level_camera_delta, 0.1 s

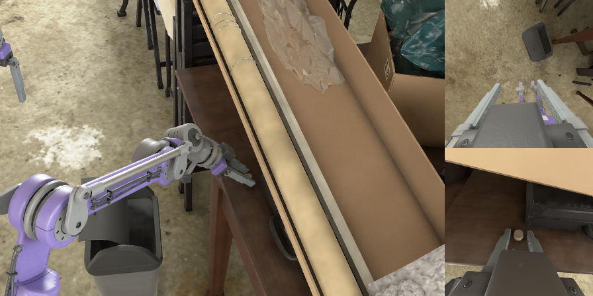R 121 1014 888, 68 71 21, 30 0 -95, 36. L -467 830 954, 0 100 0, 98 0 -18, 80. Camera 1855, 4 72 70, 100 -6 0

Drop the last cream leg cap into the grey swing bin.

R500500500500500500481 L500500500
